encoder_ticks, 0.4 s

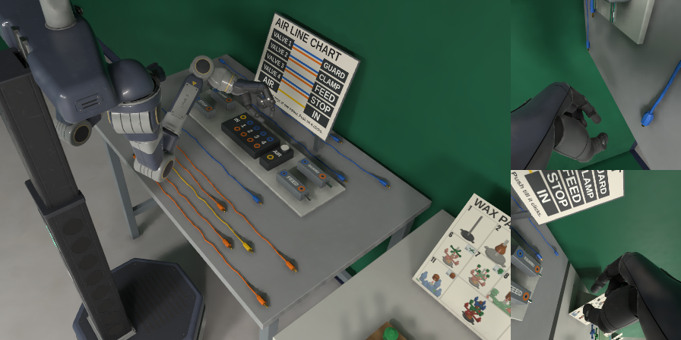R joints -54 27 28 103 -71 -88 -1, 488 -187 1135, 5 -70 -71, 96 -15 21, 9, tips 16 29 123, 16 63 124, 6 44 73, -10 40 65, -21 39 59. L joints -4 -8 23 97 -39 -38 -18, 418 465 943, 0 82 -57, -100 1 0, 7, tips 15 -31 123, 16 -62 124, 6 -43 73, -10 -40 65, -21 -39 59. Torso joints 731. Base. Camera -221 -1030 1980, 45 56 -70, 79 -61 1
1434,2355,2370,3219,1245,1051,2041,9,16,29,123,16,63,124,6,44,73,-10,40,65,-21,39,59,2006,1955,2313,3155,1604,1616,1842,7,15,-31,123,16,-62,124,6,-43,73,-10,-40,65,-21,-39,59,731,0,0,2048

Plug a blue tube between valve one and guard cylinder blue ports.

1408,2185,2376,3206,1320,1074,2134,15,15,25,124,15,69,125,6,43,75,-10,40,66,-21,39,60,2008,1952,2308,3129,1580,1637,1874,16,15,-25,124,15,-68,125,6,-43,74,-10,-40,66,-21,-39,60,731,0,0,2048
